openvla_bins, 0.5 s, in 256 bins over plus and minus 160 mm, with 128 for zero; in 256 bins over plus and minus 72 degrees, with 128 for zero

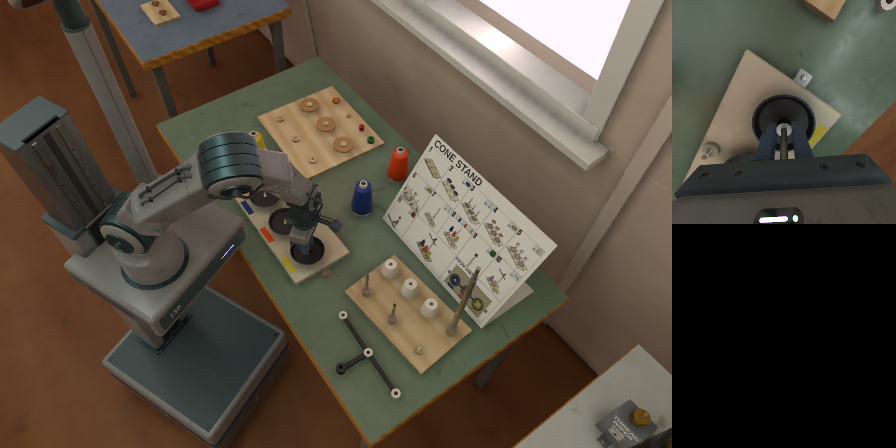R -79 60 1403, 0 58 82, -31 78 -55, 21. Base. Camera 1236, 0 -58 -82

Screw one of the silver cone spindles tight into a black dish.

127 129 129 128 181 203 0 128 128 128
